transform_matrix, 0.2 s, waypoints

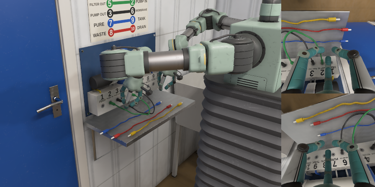R 504 -54 135, 31 -2 -95, 67 72 20, 24, tips 0 -20 147, 18 10 147, -17 10 147. L 501 221 134, 29 8 -95, -48 87 -8, 24, tips 0 20 147, 17 -10 146, -18 -10 147. Base. Camera -231 987 628, 60 -70 -39, -76 -65 -1
right matrix: -0.675 0.667 0.315 0.504 0.697 0.717 -0.025 -0.054 -0.242 0.202 -0.949 0.135; gripper: 0.024; thumb: 0.000 -0.020 0.147; index: 0.018 0.010 0.147; middle: -0.017 0.010 0.147
left matrix: -0.826 -0.482 0.292 0.501 -0.481 0.873 0.079 0.221 -0.293 -0.075 -0.953 0.134; gripper: 0.024; thumb: 0.000 0.020 0.147; index: 0.017 -0.010 0.146; middle: -0.018 -0.010 0.147
base: 0.000 0.000 0.000

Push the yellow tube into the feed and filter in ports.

right matrix: -0.505 0.858 0.088 0.471 0.861 0.509 -0.019 -0.134 -0.061 0.066 -0.996 0.135; middle: -0.018 0.011 0.147
left matrix: -0.580 -0.811 0.077 0.466 -0.811 0.584 0.037 0.245 -0.075 -0.041 -0.996 0.135; thumb: 0.000 0.020 0.146; index: 0.017 -0.010 0.147; middle: -0.017 -0.009 0.146
